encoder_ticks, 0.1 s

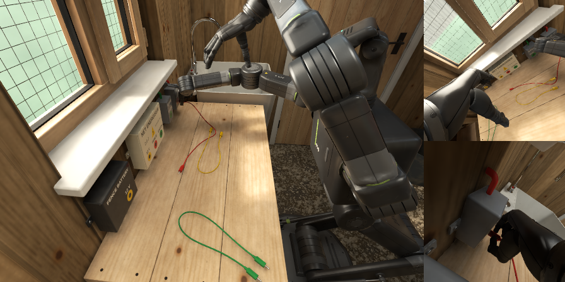R joints 104 38 -101 55 48 -87 107, 690 -479 65, 19 -18 -96, 10 -97 20, 2, tips 18 35 107, 18 58 108, 6 45 63, -10 43 56, -22 41 51. L joints 153 1 -86 69 104 -99 70, 429 -81 421, 0 0 -100, -100 0 0, 96, tips 15 12 123, 21 -106 124, 4 -106 125, -13 -107 122, -28 -104 102. Torso joints 172. Base. Camera 408 574 641, 9 -78 -62, -99 -11 -1
3234,2478,897,2672,2592,1064,3263,2,18,35,107,18,58,108,6,45,63,-10,43,56,-22,41,51,3789,2060,1065,2837,3226,921,2844,96,15,12,123,21,-106,124,4,-106,125,-13,-107,122,-28,-104,102,172,0,0,2048

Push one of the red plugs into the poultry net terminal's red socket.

3232,2459,899,2640,2593,1072,3251,0,21,61,89,24,33,87,6,45,63,-11,43,56,-21,42,51,3788,2060,1065,2837,3226,921,2844,96,15,12,123,21,-106,124,4,-106,125,-13,-107,122,-28,-104,102,172,0,0,2048
